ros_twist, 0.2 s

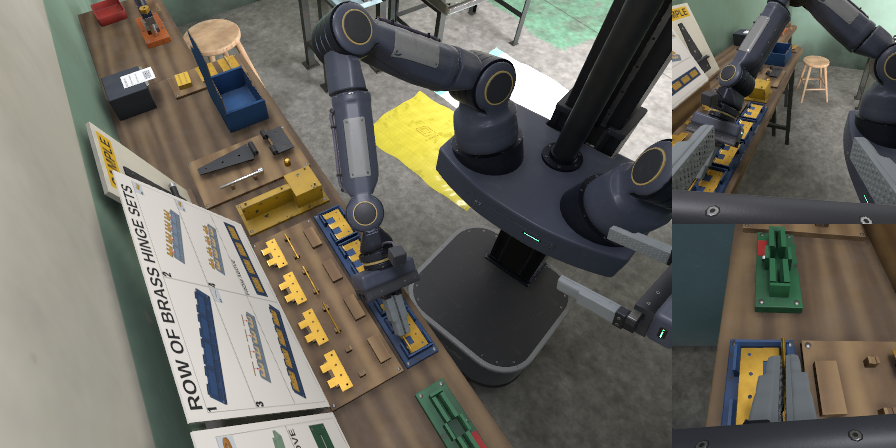R 543 -2 47, 34 72 -61, 94 -29 18, 2. L 383 174 301, -8 -95 -29, -99 9 -4, 110. Base. Camera 809 158 824, -37 -44 -82, -71 71 -6

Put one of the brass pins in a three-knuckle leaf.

right_twist: {linear: {x: -0.011, y: 0.004, z: -0.022}, angular: {x: 0.00, y: 0.00, z: 0.00}}
right_gripper: {position: 0.000}
left_twist: {linear: {x: 0.000, y: 0.000, z: 0.000}, angular: {x: 0.00, y: 0.00, z: 0.00}}
left_gripper: {position: 0.110}
cmd_vel: {linear: {x: 0.000, y: 0.000}, angular: {z: 0.00}}
